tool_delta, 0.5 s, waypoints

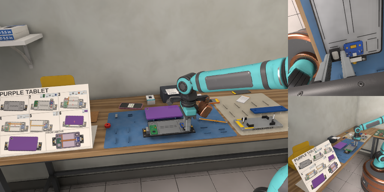R 178 567 823, 0 100 0, -9 0 100, 21. Base. Camera 614, -2 43 90, 100 5 0

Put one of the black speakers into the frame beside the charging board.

R501500506500500500515 B500500500
